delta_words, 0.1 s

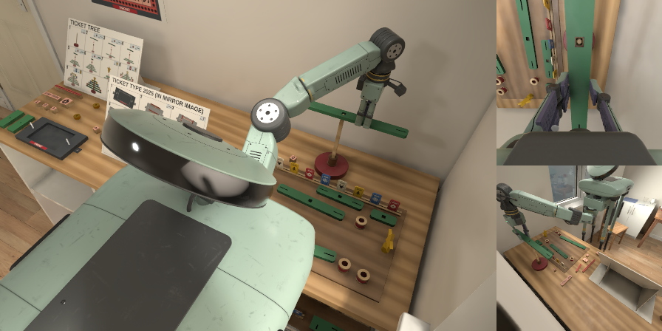R 362 725 885, 0 100 0, 47 0 88, 33. Base. Camera 986, 0 73 69, 100 0 0

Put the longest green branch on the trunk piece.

R down 15 tipaway 0 close 13 B500500500
